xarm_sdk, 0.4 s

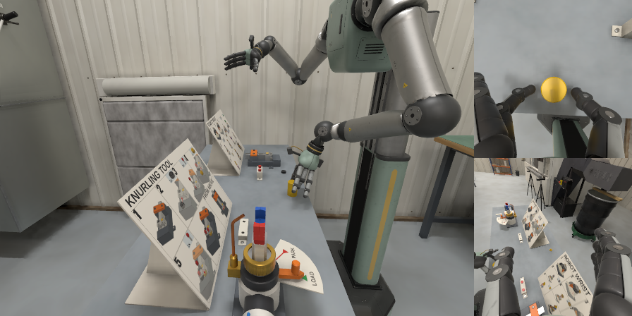R 506 -120 505, 42 83 -37, 91 -37 21, 126, tips 0 -75 145, 23 74 147, 0 74 147, -23 74 147. L 272 154 55, 41 1 -91, 0 -100 -1, 58, tips 0 39 145, 23 -102 129, 0 -36 146, -23 -102 129. Base. Camera 405 993 475, 11 -93 -35, -99 -11 -3
right.set_servo_cartesian([506.2, -120.1, 505.3, 150.6, -64.8, 94.9])
right.set_gripper_position(850)
right.move_thumb(0.0, -75.3, 145.1)
right.move_index(23.0, 73.6, 146.7)
right.move_middle(0.0, 73.6, 146.7)
right.move_ring(-23.0, 73.6, 146.7)
left.set_servo_cartesian([271.7, 154.3, 55.2, -179.7, -24.2, -0.1])
left.set_gripper_position(392)
left.move_thumb(0.0, 39.4, 144.7)
left.move_index(23.0, -102.4, 129.4)
left.move_middle(0.0, -36.5, 146.3)
left.move_ring(-23.0, -102.5, 129.2)
base.move(0.0, 0.0, 0.0)

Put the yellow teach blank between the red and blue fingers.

right.set_servo_cartesian([506.0, -120.6, 505.3, 150.5, -64.7, 95.0])
left.set_servo_cartesian([274.8, 154.4, 47.7, -179.8, -24.3, -0.1])
left.set_gripper_position(294)
left.move_thumb(0.0, 31.8, 144.8)
left.move_index(23.0, -101.7, 129.8)
left.move_middle(0.0, -28.7, 146.4)
left.move_ring(-23.0, -102.4, 129.3)
base.move(0.0, -0.1, 0.0)
